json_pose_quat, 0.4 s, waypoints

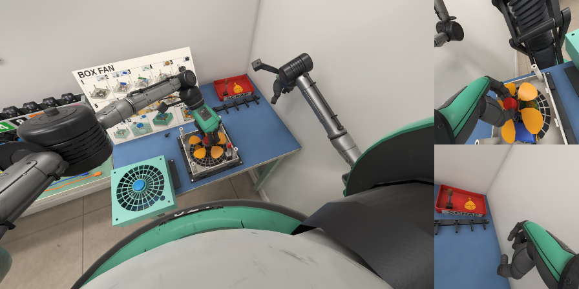R 491 -364 965, 1 0 -100, 81 -59 0, 20, tips 17 22 106, 17 72 108, 6 43 75, -10 40 66, -21 39 60. L 412 -72 896, -1 -1 -100, 87 50 -1, 23, tips 16 -29 124, 24 -67 125, 6 -67 125, -10 -43 56, -22 -41 51. Base. Head -15 59. Camera 72 -18 1434, 49 -13 -86, -26 -97 0
{"right": {"position": [0.491, -0.364, 0.965], "rotation": [0.000, -0.890, -0.455, -0.005], "gripper": 0.020, "thumb": [0.017, 0.022, 0.106], "index": [0.017, 0.072, 0.108], "middle": [0.006, 0.043, 0.075], "ring": [-0.010, 0.040, 0.066], "little": [-0.021, 0.039, 0.060]}, "left": {"position": [0.412, -0.072, 0.896], "rotation": [0.001, 0.501, 0.865, -0.007], "gripper": 0.023, "thumb": [0.016, -0.029, 0.124], "index": [0.024, -0.067, 0.125], "middle": [0.006, -0.067, 0.125], "ring": [-0.010, -0.043, 0.056], "little": [-0.022, -0.041, 0.051]}, "base": [0.000, 0.000, 0.000], "head": [-0.261, 1.024]}

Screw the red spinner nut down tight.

{"right": {"position": [0.491, -0.364, 0.966], "thumb": [0.016, 0.022, 0.106], "index": [0.016, 0.072, 0.107], "middle": [0.006, 0.043, 0.074], "ring": [-0.010, 0.040, 0.065], "little": [-0.022, 0.039, 0.059]}, "left": {"position": [0.413, -0.071, 0.897], "rotation": [0.000, 0.497, 0.868, -0.003], "gripper": 0.011, "little": [-0.021, -0.041, 0.051]}}
